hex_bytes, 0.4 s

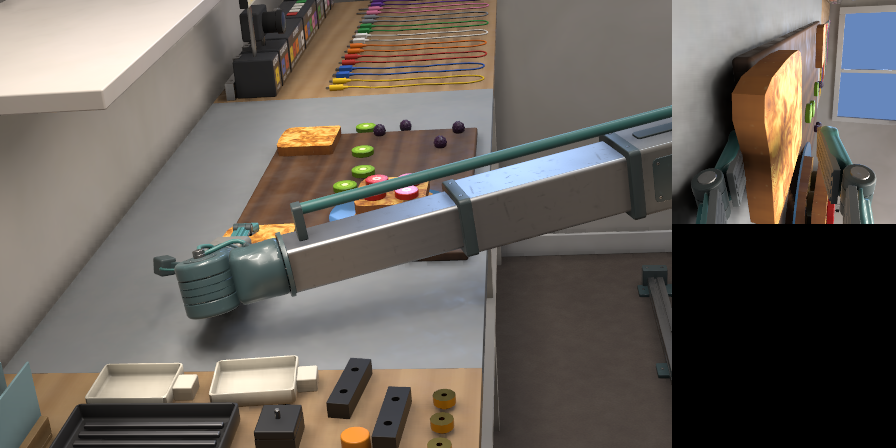R -187 651 1477, 14 23 96, 3 -97 23, 46. Base. Camera 1538, -4 39 92, 100 10 0

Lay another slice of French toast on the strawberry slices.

800800800800800800D8C800800800
